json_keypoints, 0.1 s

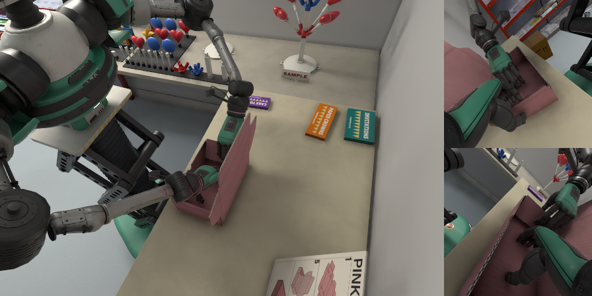R 395 -36 17, 5 1 -100, 5 100 1, 72, tips 15 2 124, 21 87 125, 4 91 125, -13 91 122, -27 91 108. L 417 98 51, 0 -7 -100, 3 100 -7, 29, tips 15 -26 123, 21 -67 124, 4 -71 125, -12 -67 122, -27 -69 109. Base. Camera 670 -374 773, -30 53 -79, 92 37 -11
{"right": {"points": [388.9, -36.5, 136.5, 392.3, -81.5, 16.2, 396.9, 10.2, 17.0], "thumb": [15.0, 2.2, 123.8], "index": [21.0, 87.5, 124.8], "middle": [4.1, 90.7, 124.9], "ring": [-12.6, 91.0, 121.7], "little": [-27.0, 91.2, 108.5]}, "left": {"points": [417.1, 106.8, 170.3, 417.9, 122.2, 48.8, 416.4, 73.5, 52.5], "thumb": [15.3, -25.5, 123.3], "index": [20.9, -67.5, 124.2], "middle": [4.2, -71.3, 124.8], "ring": [-12.1, -66.7, 121.8], "little": [-27.2, -68.8, 109.4]}, "base": [0.0, 0.0, 0.000]}

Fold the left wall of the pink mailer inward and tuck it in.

{"right": {"points": [387.6, -38.8, 124.3, 390.6, -83.7, 4.0, 395.0, 7.7, 4.9], "thumb": [14.7, 4.7, 124.8], "index": [20.3, 89.4, 125.2], "middle": [4.2, 89.9, 124.9], "ring": [-12.7, 90.7, 121.6], "little": [-27.6, 92.1, 108.3]}, "left": {"points": [418.5, 108.6, 166.1, 419.0, 123.1, 45.0, 417.7, 79.0, 47.7], "thumb": [15.3, -29.5, 123.3], "index": [20.9, -66.4, 124.1], "middle": [4.2, -70.3, 124.8], "ring": [-12.1, -66.4, 121.8], "little": [-27.0, -68.6, 109.4]}}
